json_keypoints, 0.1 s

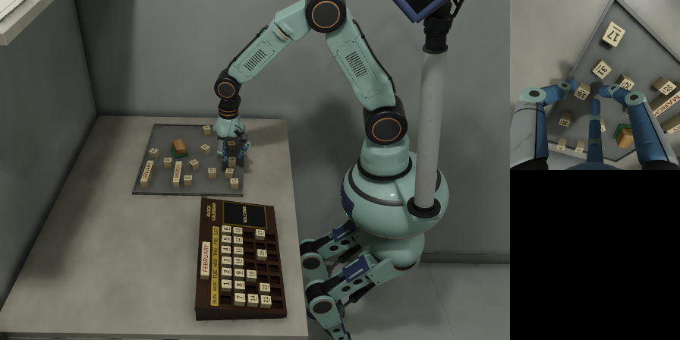R 418 -79 67, 2 0 -100, 100 -1 2, 30, tips 0 -38 146, 13 8 146, -13 8 146. Base. Camera 443 1186 960, -7 -80 -60, -100 7 2
{"arm": {"points": [416.3, -79.6, 186.8, 393.4, -78.7, 66.5, 443.0, -79.4, 67.2], "thumb": [0.0, -38.0, 146.3], "index": [13.1, 7.6, 146.4], "middle": [-13.2, 7.6, 146.3]}, "base": [0.0, 0.0, 0.000]}

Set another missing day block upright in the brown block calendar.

{"arm": {"points": [420.2, -103.1, 184.9, 396.6, -101.9, 64.7, 445.8, -106.0, 65.1], "index": [13.3, 7.6, 146.3], "middle": [-13.3, 7.5, 146.2]}, "base": [-0.1, 0.2, 0.000]}
